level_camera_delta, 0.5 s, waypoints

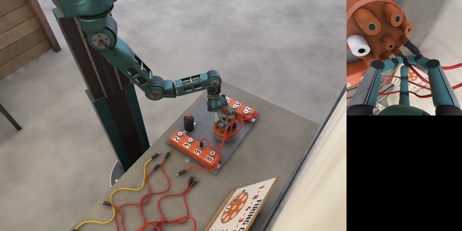R 179 1032 779, 40 68 -61, 42 -73 -54, 14, tips 0 -13 153, 16 9 152, -13 7 151. Base. Camera 1180, -6 77 64, 100 8 0

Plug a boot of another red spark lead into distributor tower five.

R503492498503504496513t500492500i504503500m495503501 B500500500
